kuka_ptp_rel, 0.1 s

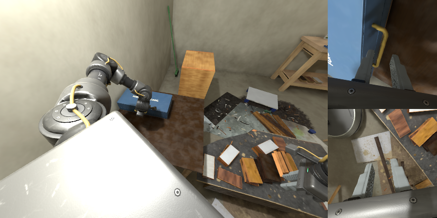R joints 108 33 -113 121 -71 6 -94, 452 -231 293, 0 -1 -100, 100 0 0, 29. L joints 77 64 -122 110 -67 -46 85, 367 554 97, 15 49 -86, -80 -45 -39, 29. Torso joints 873. Head 44 50. Camera 106 54 764, 46 45 -77, 69 -72 0

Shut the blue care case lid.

R: PTP_REL {A1 0.00, A2 -0.05, A3 0.01, A4 -0.02, A5 -0.01, A6 0.01, A7 0.03}
L: PTP_REL {A1 1.11, A2 -0.51, A3 0.26, A4 2.39, A5 -3.53, A6 0.47, A7 3.86}
L: GRIP(32.4)
